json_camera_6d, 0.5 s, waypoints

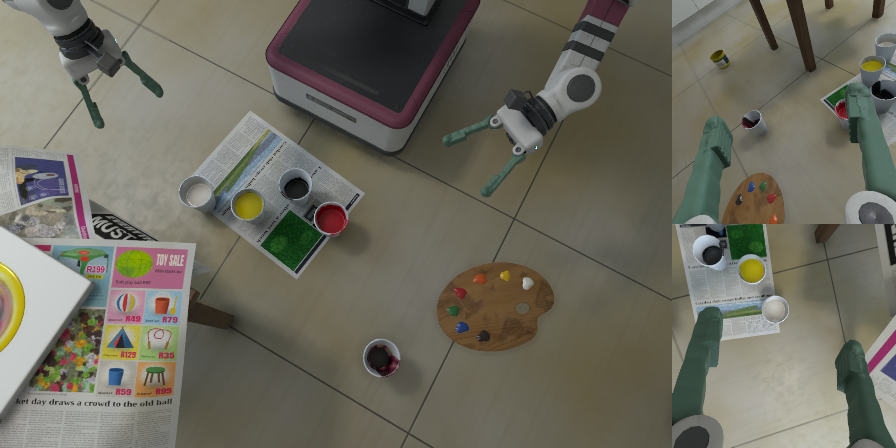R -369 -212 871, 23 58 78, -85 51 -13, 100. L 233 -104 867, -78 58 24, -50 -81 31, 100. Camera 1245, -1 -26 -97
{"right": {"position": [-0.369, -0.212, 0.871], "rotation": [0.471, 0.637, -0.610, -0.852, 0.508, -0.128], "gripper": 0.100}, "left": {"position": [0.233, -0.104, 0.867], "rotation": [-0.368, -0.122, -0.922, -0.502, -0.808, 0.308], "gripper": 0.100}}

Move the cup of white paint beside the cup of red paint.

{"right": {"position": [-0.368, -0.181, 0.987], "rotation": [0.471, 0.637, -0.610, -0.852, 0.507, -0.128], "gripper": 0.100}, "left": {"position": [0.234, -0.073, 0.983], "rotation": [-0.369, -0.121, -0.921, -0.503, -0.808, 0.308], "gripper": 0.100}}
